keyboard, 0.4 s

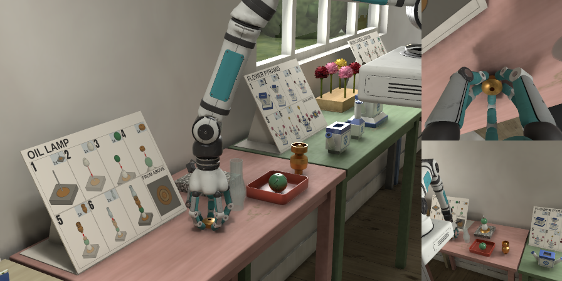R -12 672 1477, 1 100 0, 90 0 -43, 35, tips 0 -23 147, 23 -7 147, 15 21 147, -16 23 147, -24 -8 146. Camera 687, 0 29 96, 100 1 0

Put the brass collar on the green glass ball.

> r12 w1 x15
